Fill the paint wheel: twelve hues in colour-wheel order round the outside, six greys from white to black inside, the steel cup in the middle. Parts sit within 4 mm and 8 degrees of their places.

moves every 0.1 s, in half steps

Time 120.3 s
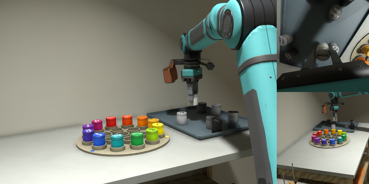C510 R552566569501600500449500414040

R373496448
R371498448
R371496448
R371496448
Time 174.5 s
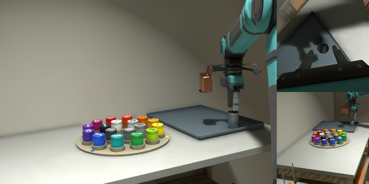C510 R588571543500600500499500400060

hold
R500510498
R498522498
R498536498
R498540496
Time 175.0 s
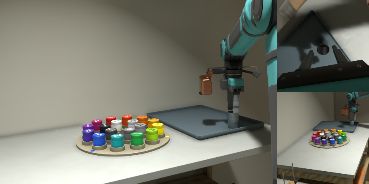C510 R588574543500600500499500400060

R498534496
R500524498
R500512498
R500506498500500500476
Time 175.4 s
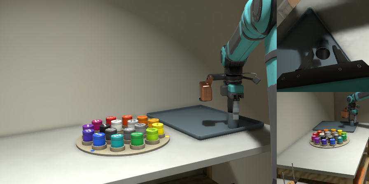C510 R588580543500600500499500400060

hold
R498500498
hold
hold
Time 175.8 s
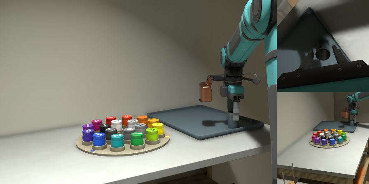C510 R588580543500600500499500400060

hold
hold
hold
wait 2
R500484498500500500504
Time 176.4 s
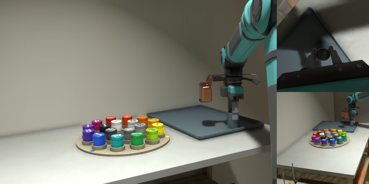C510 R588580543500600500499500400041

R498468498
R492436496
R482412493
R451408489
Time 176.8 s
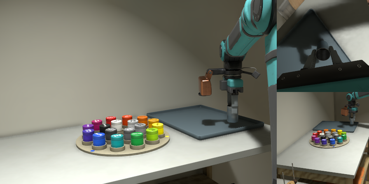C510 R587572543500600500499500400040

R417422483
R387452479
R371474476
R367490476
